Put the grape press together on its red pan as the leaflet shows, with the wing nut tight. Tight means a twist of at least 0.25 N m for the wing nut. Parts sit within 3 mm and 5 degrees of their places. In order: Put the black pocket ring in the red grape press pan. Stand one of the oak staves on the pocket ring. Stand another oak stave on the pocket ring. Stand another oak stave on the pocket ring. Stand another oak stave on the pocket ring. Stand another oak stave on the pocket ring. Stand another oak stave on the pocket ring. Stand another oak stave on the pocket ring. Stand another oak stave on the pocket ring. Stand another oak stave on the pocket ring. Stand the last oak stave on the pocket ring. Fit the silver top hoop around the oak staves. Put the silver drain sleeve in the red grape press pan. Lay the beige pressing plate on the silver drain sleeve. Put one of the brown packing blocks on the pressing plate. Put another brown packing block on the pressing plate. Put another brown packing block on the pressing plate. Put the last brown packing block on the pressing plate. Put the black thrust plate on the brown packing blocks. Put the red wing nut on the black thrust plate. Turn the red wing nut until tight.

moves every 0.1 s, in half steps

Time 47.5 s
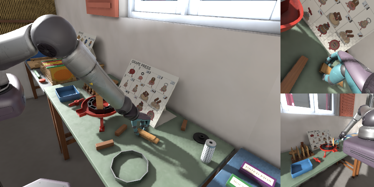C527 R505639415512599494560498580027t514525624i524567625m506567625r490543556l478541551e447518355

R498506500
hold
R498504500
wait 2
R498500500
Rt503523493i498489498
hold
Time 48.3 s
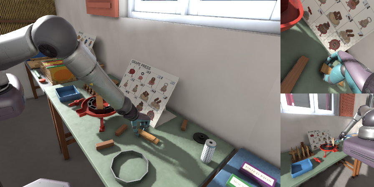C527 R505640415512599493561498579027t514525624i524567625m506567625r490543556l478541551e448519356

hold
R500500500
hold
R500498500t501512497i499494498m500494498
R500496500t499500500i500499500m500499500
Rt500498500i500502500m500502500
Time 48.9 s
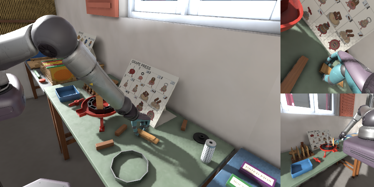C527 R505639415511599494561498580029t514524624i524567625m506568626r490543556l478541551e447519356

Rt500496500i500504500m500504500
R498496500t501492500i500511500m500511500r500499502l500499501
Rt501492500r500497503l501497503
Rt501495500i500506500m500506500r500498506l501498505
Rt500499500r500499504
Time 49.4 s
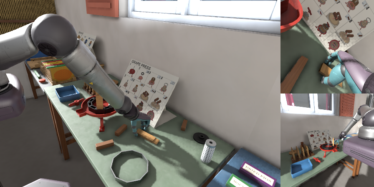C527 R505639415512599493561498580048t515515624i524578626m506578626r490540559l479539554e447518356

Rt500501500r500500503
Rr500500502l500501503
Rr500500502
Rr500500502l500500503
R498498500r500500502
R498486500r500500502
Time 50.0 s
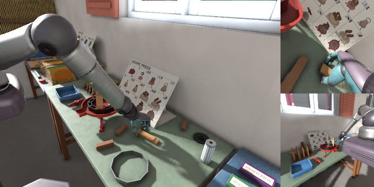C527 R505639415512599493561498579047t515516624i524578626m506578626r490540564l478539559e447518356

R498472500
R500464500r500500501
R500464500
R500476500
R498486500
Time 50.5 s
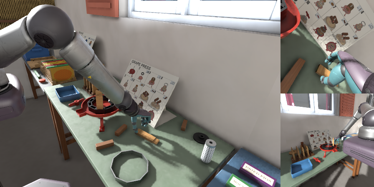C527 R505633415512599493561498579047t515516624i524578626m506578626r490540566l478539559e446513356

hold
hold
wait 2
Rt500497501i499504501m499495498
Rt500489501i497513501m499479487
Rt500479500i495520500m499471471
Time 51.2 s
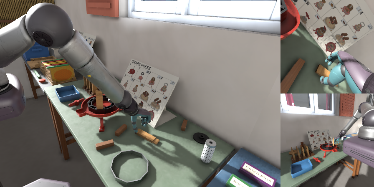C527 R505633415512599493561498579050t515512625i523583627m506571622r490540566l478539559e445513356

Rt500478498i493519498m500472458
Rt500482497i494515497m501486463
Rm501495478
hold
Rm500500497
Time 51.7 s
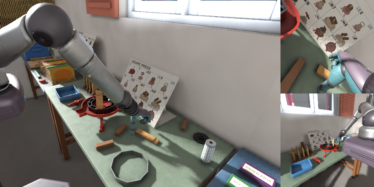C527 R505633415512599493561498579072t515488623i515605624m506544575r490540566l478539559e445513356

Rm500500499
hold
R502492498t500514502i500493502
R510474492503500505500t500518502i500489502
R527458479510500512500t500516501i500488501
R554458459519500527500t500512500i500489500
R574470442525500536500t500511500i500490500
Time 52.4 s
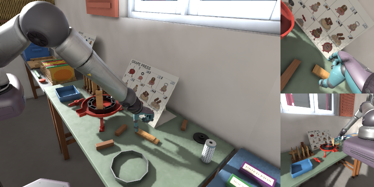C527 R508628413506600497561499579047t515506624i515591626m506544574r490540566l478539559e444513352

R579488437526500538500t500507500i500489500
R567504445523500534500i500499500
R545528461517500524500t500509499i500495500m500500498r500500499l500500499
R523542478t500502500i500496500m500500499r500500501l501500500
R508536491t500505499i500491499m500500499r500500499
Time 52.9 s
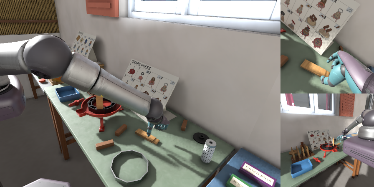C527 R520630404484598512561500579030t515518624i515581626m506544573r490540565l478539559e447530346

Rt500497500i500499499m500500501r500501500
Ri500499500r500501500
Ri500501500r500500501
hold
R498500500
R498512500
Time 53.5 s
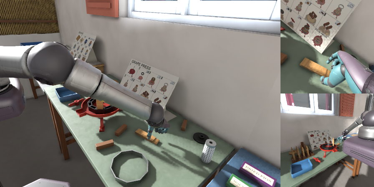C527 R521632403484598512561500579031t515515624i515578625m506544574r490540566l479539559e447532346

R496528499500498500500
R496540501
R496542501
R498532500
R498518500
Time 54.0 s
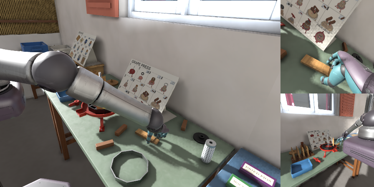C527 R520639403484598512560500580031t515515624i515578625m506544574r490540566l479539559e448538347

hold
Rt500503500i500498500
Rt500505500i500495500
hold
Rt500505500i500496500
Rt500504500i500496500
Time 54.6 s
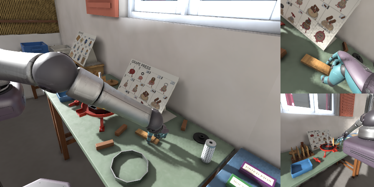C527 R520640403484598512560500580025t515519624i515574625m506544574r490540566l479539559e448538347

Rt500504500i500496500
Rt500499500i500496500
Rt500498500i500496500
Ri500496500
Ri500496500
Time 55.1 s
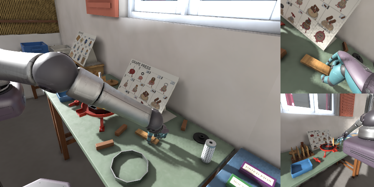C527 R520640403484598512560500580022t515520624i516568625m506544574r490540566l479539559e448538347

R498500500i500496500
Ri500496500
Ri500496500
Rt500503500i500499500
Rt500507499i500495498m500500499r500500498l500500499
Rt500512498i501491497m500500497r500500497l500500497
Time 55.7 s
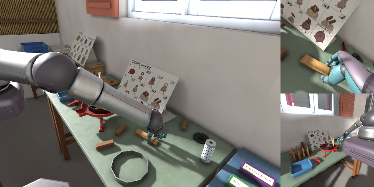C527 R520640403484598512560500580020t515520624i516565625m506544574r490540566l479539559e448538347

Rt500512498i501490497
R498484500t500512498i501490497m500500497r500500497
R498462500m500500497r500500497l501500498
R500442500t501509499i501492498m500500497l501501498
R498432500t501505499i501496499m500500497r500500497l500501498
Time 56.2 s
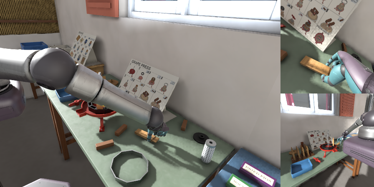C527 R520635403484598512560500580018t515521624i515564625m506544569r490540561l479540555e448535346

R500428500m500500497l500500498
R498426500r500501498l500501498
R498426502l500501499
R498426502t500505500r500502500
R498428502
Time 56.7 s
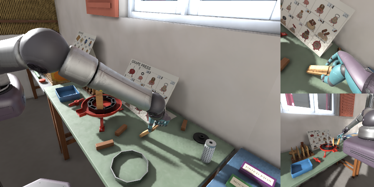C527 R520621403484598512560500580019t515521624i516565625m506544566r490541559l479541553e445524346

R498428500l500500501
R498430500
R498432500
R498448500
hold
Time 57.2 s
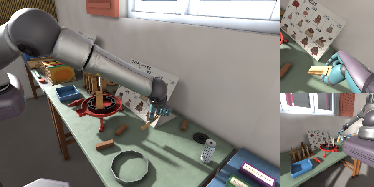C527 R520607403484598512560500580019t515520625i516565625m506544566r490542559l478541554e442515346

hold
hold
hold
R503500505495496493500
R506502510491492486500
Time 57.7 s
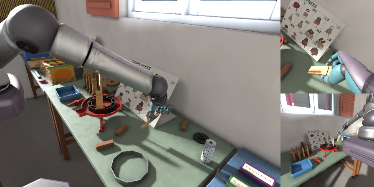C527 R520606404485598511559500580019t515520625i516565625m506544566r490542559l478541554e442514346

R509502514484488478500
R513504517480484471500
R514504519477482466500
R514504521477480464500
R514506519477480462500
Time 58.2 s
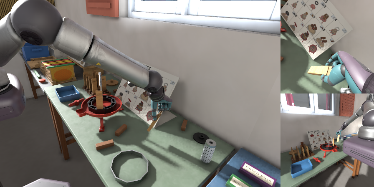C527 R524607407505600496550501587019t515520625i516565625m506544566r490542559l478541554e442510350

R514506519479480463500
R514508519480480461500
R514514519482482461500
R511528517484484468500
R508538512489488475500
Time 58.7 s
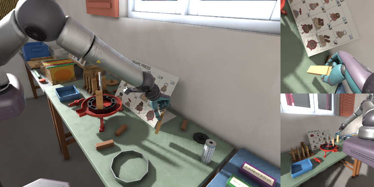C527 R528610410531594486538501592019t515520625i516565625m506544566r490542559l478541554e443509354

R503532507
R502520502
R500506500
hold
hold
hold
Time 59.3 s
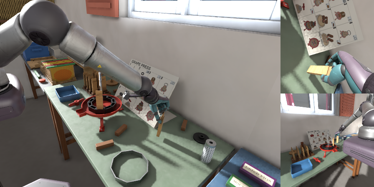C527 R529614410536592485537501593019t515520625i516565625m506544566r490542559l478541554e444511354

R496506501497500493500
R493514503496500489500
R493520503494500489500
R493518503496500491500
R496512501497500493500
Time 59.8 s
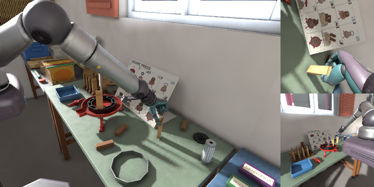C527 R529617411541590482537501593019t515520625i516565625m506544566r490542559l478541554e445511356

hold
hold
hold
hold
R498500500
R498502500
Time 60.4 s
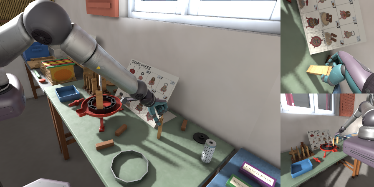C527 R528617411542589482537501593019t515520625i516565625m506544566r490542559l478541554e445511356

R498504500500500502500
R498506500
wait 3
Rt500503500i500498500
Rt501500500i500499500
Rt500498500i500502500
Rt500496500i500504500
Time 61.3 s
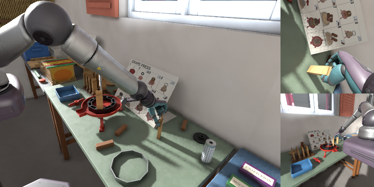C527 R528618411541589482537502593020t515519625i515566625m506544566r490542559l478541554e445512356

Rt500492500i500512500m500500502r500499502l500499501
Rt500495500r500498503l500500502
Rt500499500m500500506r500498503l500500502
Rm500500506r500499503l500500502
hold
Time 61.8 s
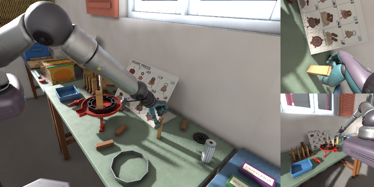C527 R528618411541589482537502593031t515515625i515577625m506544572r490540563l478541556e445512356

Rr500500502l500500502
Rm500500501r500500502
Rl501499502
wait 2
R498478500l500499501
R498458500
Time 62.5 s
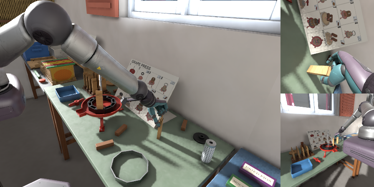C527 R528617411541589482537502593030t515515625i515578625m506544574r491540566l479539559e445511356

R500434500
R498424500
R500426500
R498438500
R498460500
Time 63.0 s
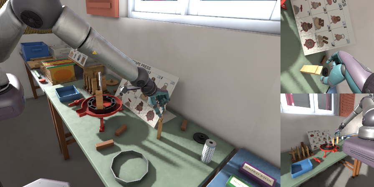C527 R528604411541589482537502593030t515515625i515578625m506544574r491540566l479539560e441503356

hold
hold
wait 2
Ri500502501m500500501
Rt500494501i501509502m499501512
Rt500484501i504518501m498510532
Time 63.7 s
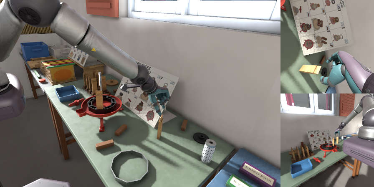C527 R528602411541589482537502593036t515512625i516584627m506543581r491540566l479539560e440501356

Rt500478499i506520499m499538546
Rt500479497i506518497m501559537
Ri505511498m502545519
Ri503506499m502526503
Rm500511500
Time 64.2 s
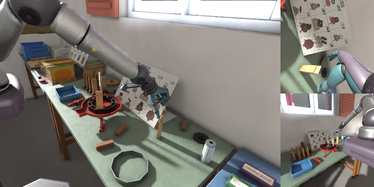C527 R528602411541589482537502593096t515488623i524606624m506600625r491540566l479539560e440501357

Rm500508500
hold
hold
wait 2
R500468500500506502500
R500440500501514504500
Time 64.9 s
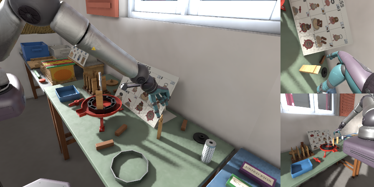C527 R528600411540590481538502593096t515488623i524604625m506606625r491540566l479539560e439500357

R502428502505528507500
R500440500508542510500t500510502i500494501m500494500
R502462500512556513500t500518502i500488501m500488500
R504478499514566513500m500488500
R506490499517576514500t500512500m500488500
